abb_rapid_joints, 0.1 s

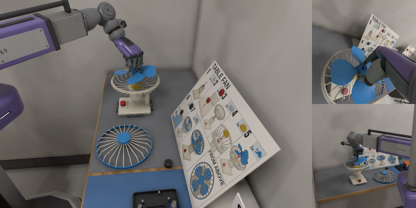R joints -61 94 87 -36 -84 76, 437 483 195, 0 0 -100, 97 -25 0, 9, tips 16 26 121, 15 68 123, 7 32 71, -8 28 65, -17 31 57. Torso joints 709. Camera 718 -220 596, -21 77 -61, 96 27 1
MoveAbsJ [-61.0,93.8,86.7,-36.1,-84.4,76.3], vmax, fine, tool0;
g_MoveTo 9.4;
Set_thumb [15.5,25.8,121.5];
Set_index [15.0,68.2,122.7];
Set_middle [7.0,32.2,71.0];
Set_ring [-7.7,28.0,65.0];
Set_little [-16.8,30.9,56.9];
Set_torso [709.3];

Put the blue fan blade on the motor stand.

MoveAbsJ [-60.9,93.2,86.9,-36.1,-83.8,76.7], vmax, fine, tool0;
g_MoveTo 0.0;
Set_thumb [15.9,39.7,117.5];
Set_index [17.1,53.4,119.7];
Set_middle [6.9,32.1,70.8];
Set_ring [-7.8,28.0,63.7];
Set_little [-16.3,31.0,57.5];
